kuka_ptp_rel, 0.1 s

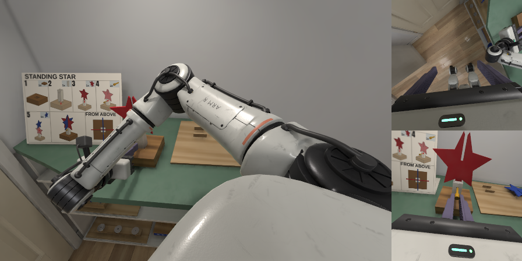R joints 96 29 -124 100 45 -114 -40, 534 -363 100, 38 -86 -34, -92 -40 0, 15. L joints 120 12 -88 77 117 -104 68, 440 25 302, 0 0 -100, 0 -100 0, 128. Torso joints 343. Base. Head -60 35. Camera 114 -76 489, 41 -71 -57, -86 -50 0

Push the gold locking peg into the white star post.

R: PTP_REL {A1 0.08, A2 0.25, A3 -0.12, A4 -0.08, A5 -0.17, A6 0.28, A7 -0.19}
R: GRIP(10.9)
